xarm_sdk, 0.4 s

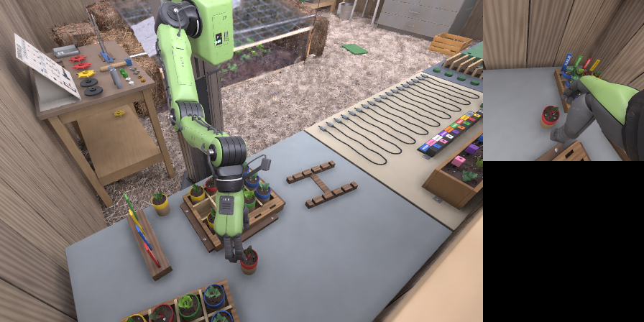R 680 -445 934, 17 12 -98, 53 -85 -1, 68, tips 15 5 124, 24 88 126, 7 88 125, -10 40 66. Base. Camera 892 -649 1485, -52 50 -69, 71 71 -2
arm.set_servo_cartesian([679.9, -445.4, 933.9, -179.4, -11.6, 31.9])
arm.set_gripper_position(602)
arm.move_thumb(15.0, 5.4, 124.4)
arm.move_index(24.0, 88.4, 125.6)
arm.move_middle(6.7, 88.3, 125.3)
arm.move_ring(-10.0, 40.3, 65.7)
base.move(0.0, 0.0, 0.0)

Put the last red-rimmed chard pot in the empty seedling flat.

arm.set_servo_cartesian([702.5, -448.5, 923.9, -180.1, -14.9, 32.1])
arm.set_gripper_position(599)
arm.move_thumb(15.1, 5.5, 124.4)
arm.move_index(23.9, 88.2, 125.6)
arm.move_middle(6.6, 87.7, 125.2)
arm.move_ring(-10.0, 40.5, 65.7)
